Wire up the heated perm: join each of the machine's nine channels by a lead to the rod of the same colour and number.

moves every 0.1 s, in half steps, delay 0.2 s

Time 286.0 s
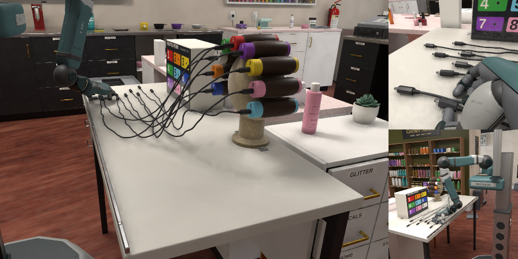C521 R407594571480573565594496533010t519529606i518564608m506543574e404474548

Ri500495500
Rt498498500i501495500
Rt498497500i501495500
Ri501495500
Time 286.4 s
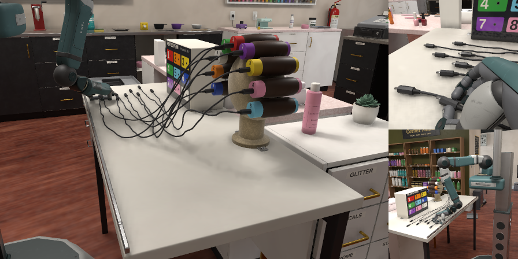C521 R407594571481573565594496533006t519531606i518560608m506543574e404474548

Ri500495500
Ri500495500
Ri500495500
hold
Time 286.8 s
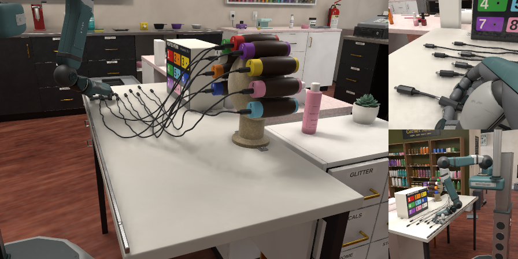C521 R408594571481573565594496532005t519529606i519556608m506543574e404474548

Ri500499500
Rt500510497i502491494m500500499
Rt501519492i504483488m500500497
Rt502525487i506478482
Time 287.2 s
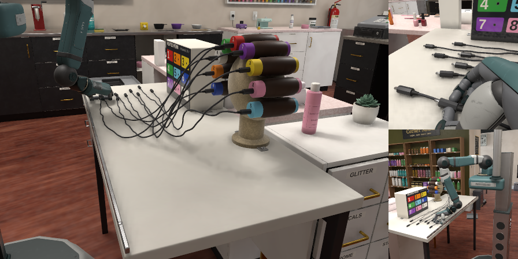C521 R408594571481573565594496532005t519529606i519554608m506543574e404474548

R498502499t501524487i505477482m500500497
R498496499t502523486i506476481m500500497
R500488500t501523486m500500497
R500478500t501522486i506476481m500500497
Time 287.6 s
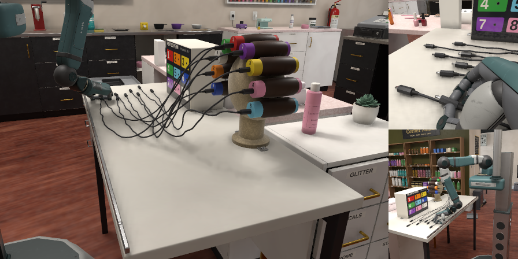C521 R407594571481573565594496533000t520534606i519554608m506543571e404474548

R500470500t500518489i505478484m500500497
R500462500t500514491i504481487m500500497
R500464500t499510494i503485491m500500497
R500470500m500500497
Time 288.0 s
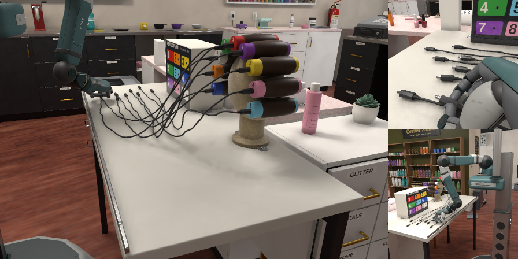C521 R407588571481573565594496533000t519534606i519555609m506544566e404468547

R500482500i503484490
R500492500
Rt501511494m500501499
hold
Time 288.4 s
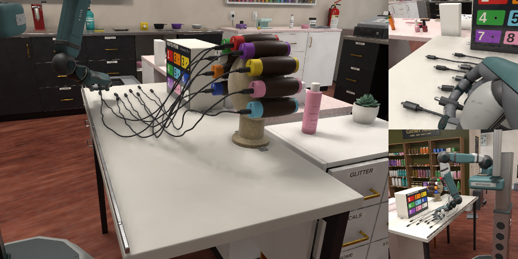C521 R407584571481573565594496533000t518534607i519555610m506544564e404464547

hold
R501486498500504504500
R505472494499508511500
R517466488500516518500
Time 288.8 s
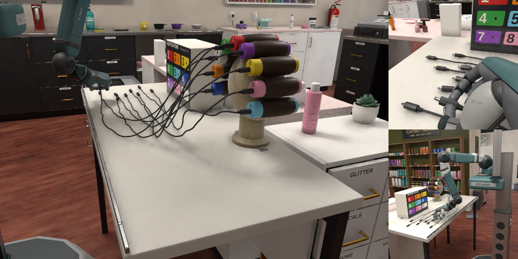C521 R407583571480573565595497532001t519534607i519555610m506545563e404463547

R529468480501524522500
R541478475501528522500
R549490470501532522500
R554500466502534523500
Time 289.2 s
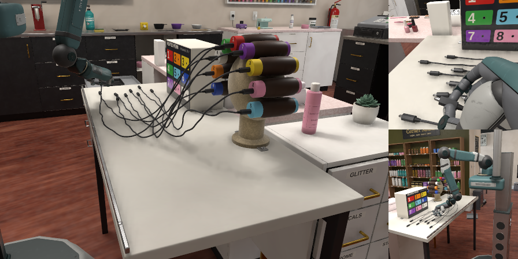C521 R411577568480570568598509520001t519534607i519555610m506545563e407453542

R556504465501534521500
R559506464501534521500
R561506464501534521500
R563506465504534520500
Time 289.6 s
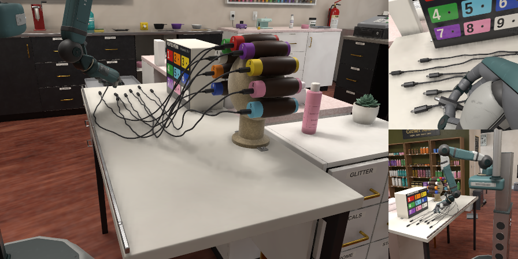C521 R424577561486566574596526494001t519534607i519555610m506545563e415451536

R563506465504534520500
R563506465504534520500
R563504465504534520500
R563504465504534520500
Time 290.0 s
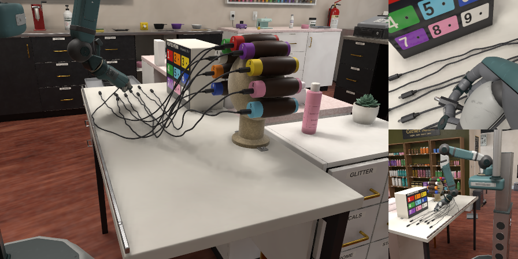C521 R435578555495563578589538475001t519534607i519555610m506545563e421449529

R564504466505534518500
R564504466505534518500
R566504467505536518500
R566504467505536518500t501512493i504483489
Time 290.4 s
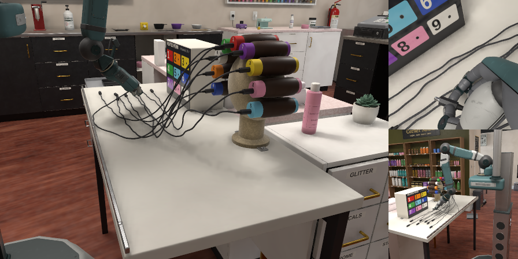C521 R449579548507560580573552455001t519534607i519555610m506545563e426446521

R566502467505536518500
R568502468505536518500t501515491i504481487
R573502468505534518500t501517490i505479485
R577504472506534516500t502520487i506477482
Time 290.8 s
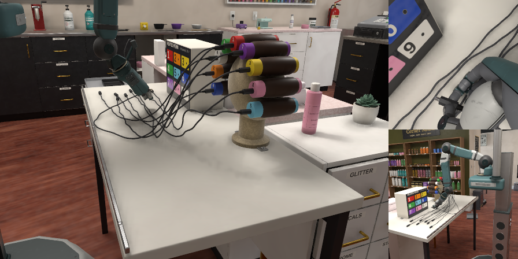C521 R461579543519558579554561443001t519534607i518555610m506545563e430445514

R580506480505530513500t502522486i506476480
R576508489504524511500t502524484i506474478
R568506496501516507500
R551504504500508504500
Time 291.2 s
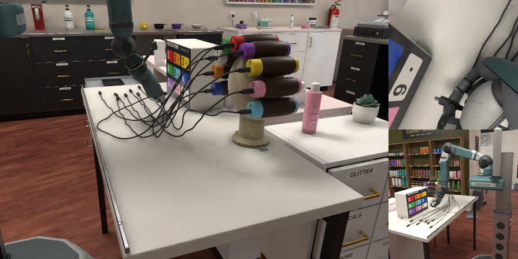C521 R477580538530557576533569435001t519534607i519554610m506545563e433446509

R535504505t502521486i506477481m500501499
R519504502500502500500t501517490i505480485m500501498
Rt501513492i504483488
Rt500511494i503485490
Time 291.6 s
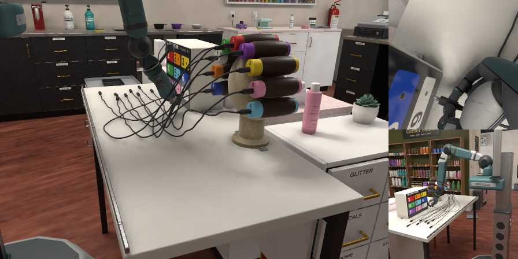C521 R487581539532558575528570434001t519534607i518555610m506545562e435448508

Rm500500501
R500498500
R502498501497496501500
R504500502496494500500
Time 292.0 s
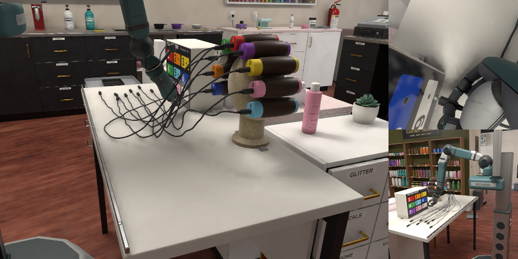C521 R487581539533558575528570434001t519534607i519555610m506545561e435448508

R507500503
R507500503
R507500503
R509500504
